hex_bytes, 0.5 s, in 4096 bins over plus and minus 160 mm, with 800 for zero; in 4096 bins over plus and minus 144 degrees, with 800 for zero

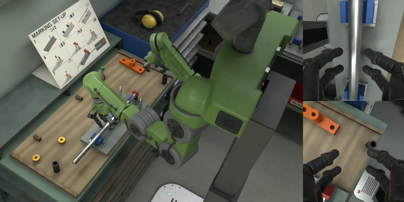R 131 1156 1248, 3 94 35, 100 -1 -4, 50, tips 18 -33 147, 18 33 147, -18 33 146, -18 -33 147. L -85 1239 932, 24 96 -14, -83 27 49, 38, tips 19 26 146, 18 -27 146, -18 -27 146, -18 26 146. Base. Camera 1315, 7 75 66, 100 -10 0

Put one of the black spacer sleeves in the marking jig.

960B25B2078485C94699F8008008008008008008008008008008008006EC96B43E70E80694FB33800800800800800800800800800800800800800800800
